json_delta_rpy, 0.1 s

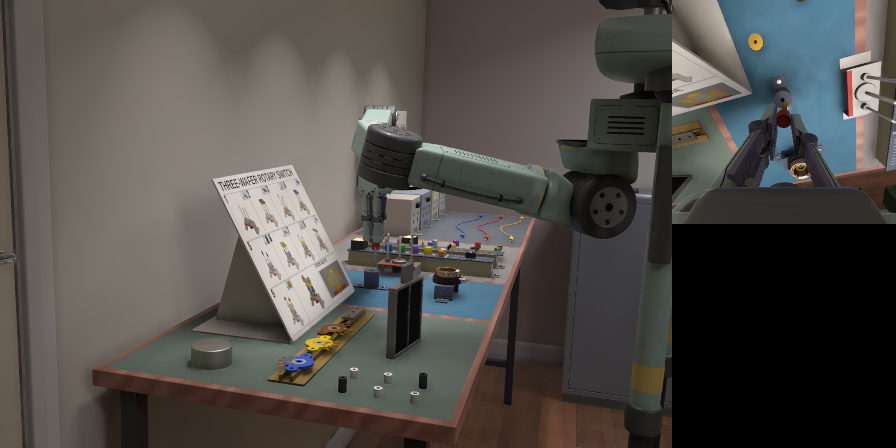R 692 -126 877, 0 -1 -100, -8 -100 1, 17. Base. Camera 35 1279 1141, 47 -87 -16, -88 -48 2

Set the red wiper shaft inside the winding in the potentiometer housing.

{"arm": {"position": {"x": -18.9, "y": -3.5, "z": 2.4}, "rotation": {"roll": -0.1, "pitch": -0.2, "yaw": 2.2}, "grip": 0.08}}
